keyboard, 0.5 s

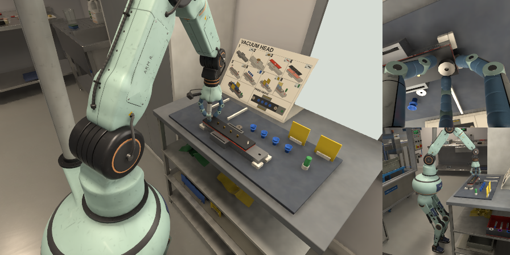R 71 525 751, 0 100 0, 17 0 98, 34, tips 0 -25 146, 21 13 147, -22 12 147. Base. Camera 597, -1 62 79, 100 2 0

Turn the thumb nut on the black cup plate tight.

> f1 q63
